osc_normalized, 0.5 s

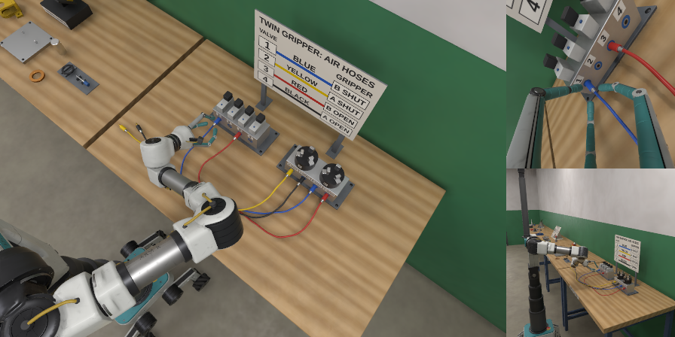R 674 60 941, 82 8 -57, -57 -6 -82, 36, tips 0 -25 199, 21 13 199, -21 12 199. Camera 319 -464 1998, 29 25 -92, 67 -74 1

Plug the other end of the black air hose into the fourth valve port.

[-0.393, 0.411, 0.037, -0.025, 0.024, 0.717, 0.50, 0.000, -0.010, 0.000, 0.009, 0.004, 0.000, -0.009, 0.004, 0.000]
